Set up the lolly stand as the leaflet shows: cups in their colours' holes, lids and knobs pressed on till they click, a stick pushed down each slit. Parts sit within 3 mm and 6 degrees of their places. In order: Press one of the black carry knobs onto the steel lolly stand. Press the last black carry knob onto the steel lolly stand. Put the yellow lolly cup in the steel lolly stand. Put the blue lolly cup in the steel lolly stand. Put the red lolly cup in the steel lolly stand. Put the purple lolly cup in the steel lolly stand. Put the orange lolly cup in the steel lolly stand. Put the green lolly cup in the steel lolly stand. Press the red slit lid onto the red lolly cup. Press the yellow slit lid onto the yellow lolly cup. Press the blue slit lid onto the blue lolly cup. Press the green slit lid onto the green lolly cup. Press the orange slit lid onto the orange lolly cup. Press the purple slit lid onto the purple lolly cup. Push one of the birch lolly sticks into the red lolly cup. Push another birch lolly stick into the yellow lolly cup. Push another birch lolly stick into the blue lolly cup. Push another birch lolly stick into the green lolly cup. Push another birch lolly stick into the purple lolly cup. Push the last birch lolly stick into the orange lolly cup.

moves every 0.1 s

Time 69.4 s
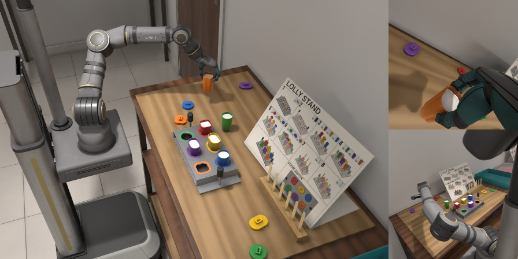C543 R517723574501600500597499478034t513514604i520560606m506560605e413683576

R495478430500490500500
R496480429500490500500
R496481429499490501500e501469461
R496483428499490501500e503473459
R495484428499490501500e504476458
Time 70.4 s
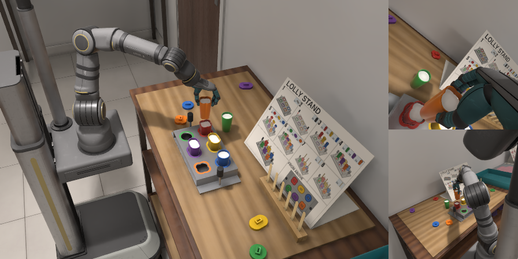C543 R513710519500600500600500505034t513514604i520560606m506560605e414660541

R495499427499489500500
R495503427499489500500
R496511429499489500500
R496520432500489500500
R497532443500489500500
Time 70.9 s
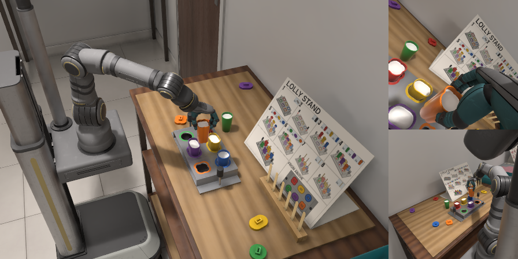C543 R510712487500600500597500523034t513514604i520560606m506560605e413661508

R498539456500490500500
R499538473500493500500
R500532485500495500500
R500520494
hold
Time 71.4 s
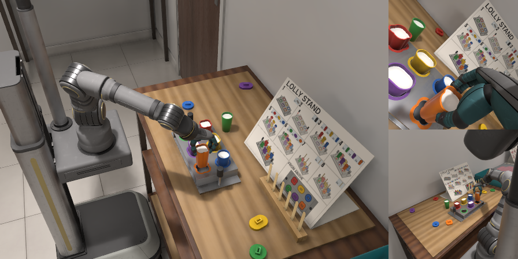C543 R509726474500600500594500533034t513514604i520560606m506560605e414667493

R500503500
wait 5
R501499501
hold
hold
R501505501501500499500
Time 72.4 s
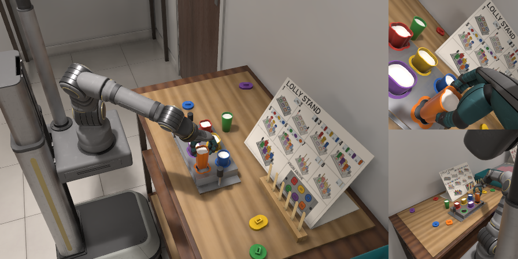C543 R509727474500600500594500533034t513514604i520560606m506560605e414668493

R502510502502500499500
R502517502t502516497i500492498m499492497
R501520501501500499500
R501522500
R500521500
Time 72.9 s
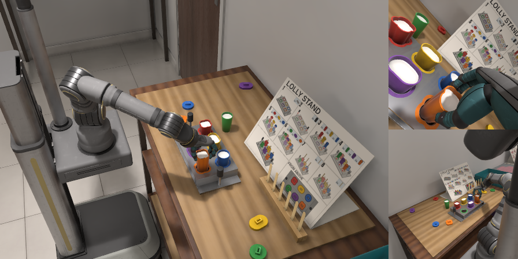C543 R509733475502600502594498533034t514513605i520560605m505560605e414669491

R501518501
R501513501
R500508501
R500503500
R500501500
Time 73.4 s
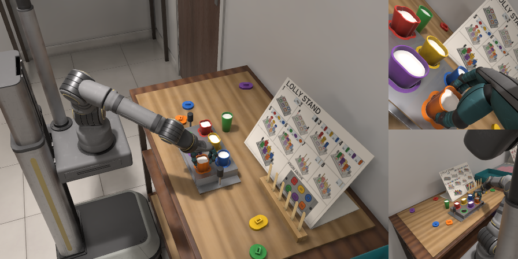C543 R509739475502600502594498533034t514513605i520560605m505560605e414670489

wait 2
Rt500508499i500496499m500496499
Rt501500500i500499500m500499500
Rt500499500i500501500m500501500
Rt500499500i500502500m500502500
Rt500499500i500503500m500503500
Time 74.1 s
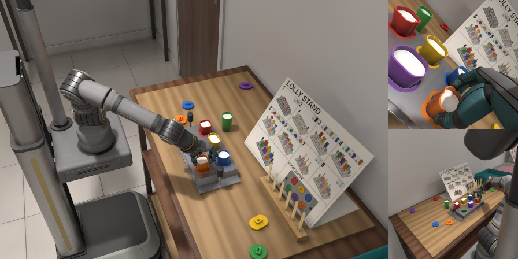C543 R509739475502600502594498533038t514511605i520561605m506561605e414670489

Rt500498500i500503500m500503500
Rt500493500i500510500m500510500
Rt499493500i500510500m500510500
Rt499496500
hold
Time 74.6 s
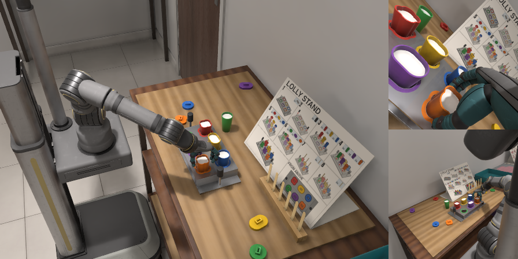C543 R509738475502600502594498533055t513505605i521572606m506572605e414670489

hold
hold
R500493500
R501481500
R503471506500497500500e498496505
R507468516500492500500
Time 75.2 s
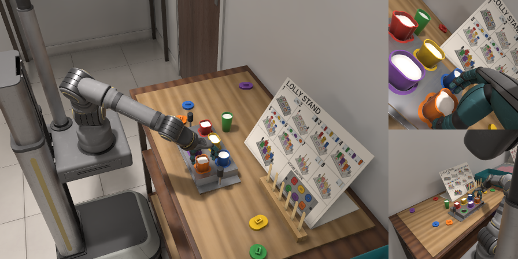C543 R509734475502600502594498533056t513504605i520573605m506573605e414669490

R512473530500486501500
R518481544500481501500
R522488555500479501500
R525493561500479500500
R525497563499480500500
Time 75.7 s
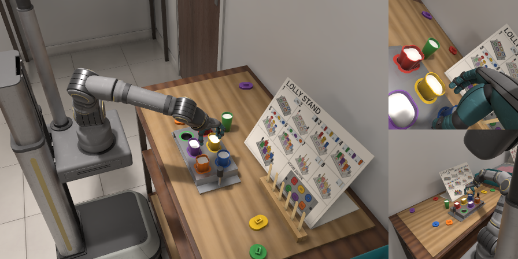C543 R516726492500600502583499555056t513504605i520573605m506573605e420670491

R525500563499480500500
R525502563499480500500
R525505563500480500500
R525506563500480500500
R525508562500479500500
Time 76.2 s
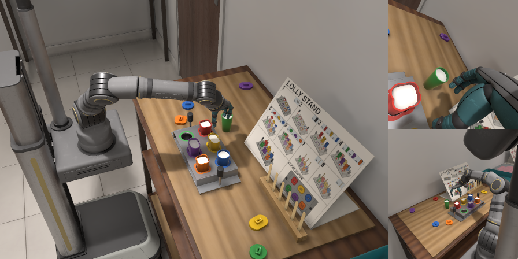C543 R527727518500600501564500577056t513504605i520573605m506573605e435675493

R522510556500480500500
R518511545500481500500
R511510529500486499500
R506506515
hold
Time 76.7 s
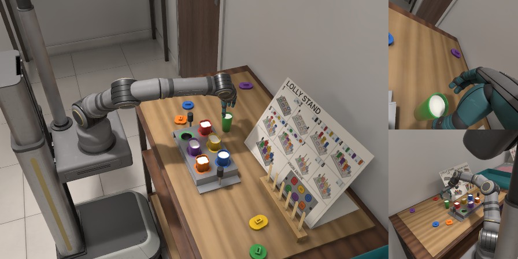C543 R534731535500600500544500590056t513504605i520573605m506573605e448683497

R501500502500499500500
hold
R500500500
R500501500t500503500i500498500m500497500
R499510499t500505500i500496500m500495500
